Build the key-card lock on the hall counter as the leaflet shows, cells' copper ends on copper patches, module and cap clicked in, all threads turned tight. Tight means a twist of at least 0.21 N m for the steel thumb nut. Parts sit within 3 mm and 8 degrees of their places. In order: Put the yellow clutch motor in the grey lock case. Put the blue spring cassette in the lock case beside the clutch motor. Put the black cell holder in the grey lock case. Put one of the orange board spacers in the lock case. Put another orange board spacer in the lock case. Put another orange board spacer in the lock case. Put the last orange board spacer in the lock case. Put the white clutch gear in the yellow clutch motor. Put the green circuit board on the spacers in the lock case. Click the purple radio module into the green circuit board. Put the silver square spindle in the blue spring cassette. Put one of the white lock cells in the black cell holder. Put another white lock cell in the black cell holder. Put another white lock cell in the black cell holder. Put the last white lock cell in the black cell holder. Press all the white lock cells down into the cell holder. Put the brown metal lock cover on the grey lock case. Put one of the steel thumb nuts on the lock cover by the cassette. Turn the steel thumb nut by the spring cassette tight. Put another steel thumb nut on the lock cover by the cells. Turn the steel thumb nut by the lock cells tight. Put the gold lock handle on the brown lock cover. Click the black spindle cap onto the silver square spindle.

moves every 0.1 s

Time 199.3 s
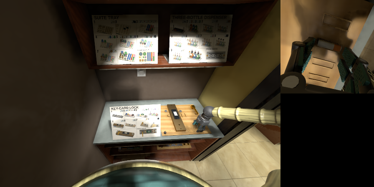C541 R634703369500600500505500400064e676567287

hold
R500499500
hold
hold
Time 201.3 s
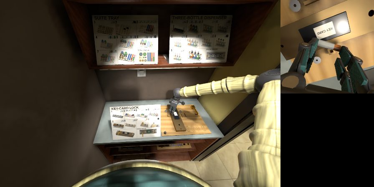C541 R579688407500600500443500418049e642555334

R456499530501515500500e462502532
R456499530500515500500e461502530
R456499530500515500500e461504528
R456500529501514500500e461506526
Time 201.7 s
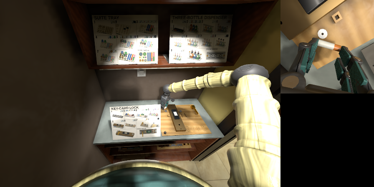C541 R559688421501600499426500433049e625556348

R455499529501514500500e459506525
R453499527501515500500e458506523
R452499524501516500500e458506521
R450500519501515500500e458506519
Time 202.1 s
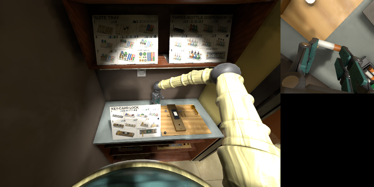C541 R539688432501600500412500452049e606560358

R448499515501515501500e458505517
R448500510500515500500e458504514
R448500506500515500500e457503513
R447500503501515500500e459503511
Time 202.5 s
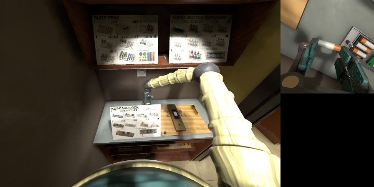C541 R516688436501600499404501474049e587561365

R447500501501515500500
R449506500500514500500
R456513500500512501500
R471521500501508501500e476519505
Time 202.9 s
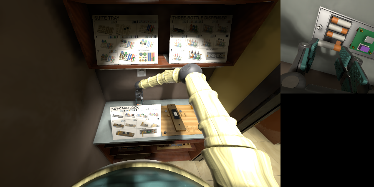C541 R496692436500600499400500493049e569564369

R488522500
R498513500
R501504499500500500500
hold
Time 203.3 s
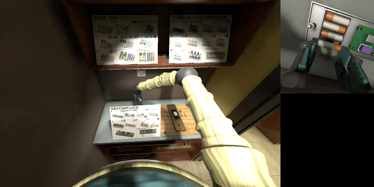C541 R494697436500600500400500495049e565569369

hold
hold
R500501500
R500502500
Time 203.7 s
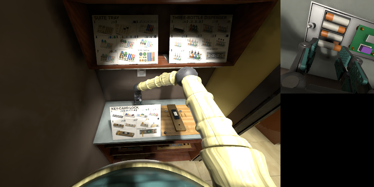C541 R494697436500600500400500495049e565570369

R500504499
R500505500
R500505500
R500505500
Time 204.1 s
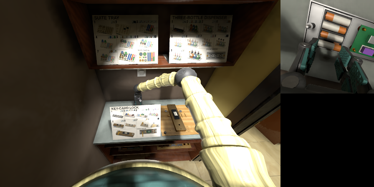C541 R494699436500600500400500495049e565571369

R500506500
R500506499
R500505499
R500505500
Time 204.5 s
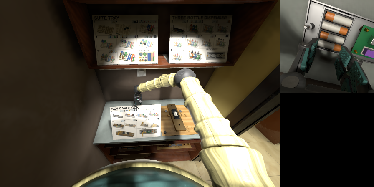C541 R494701436500600500400500495049e564572370

hold
hold
hold
R500501499
R500500499500500500510
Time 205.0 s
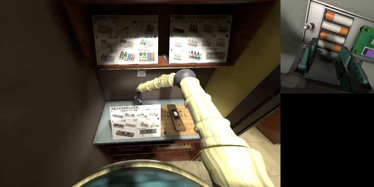C541 R494702436500600500400500495049e564573370

R500500499500500500506
hold
hold
hold
hold
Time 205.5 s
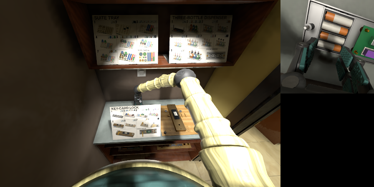C541 R494702436500600500400500495055e564572370

R500494500
R500488498
R500490493
R500496488500500500461e507494499
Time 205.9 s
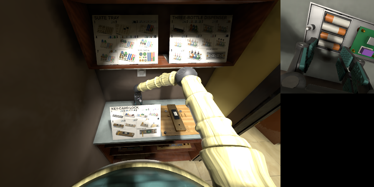C541 R494699435500600500400500495055e565569369

R500499487
R501500489
R500500493
hold
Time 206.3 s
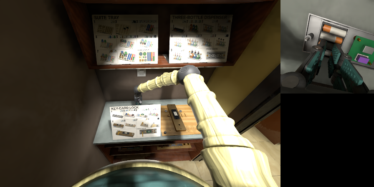C541 R494698430500600500400500495016e567567369

hold
R500500500
hold
R500501500
R499503500
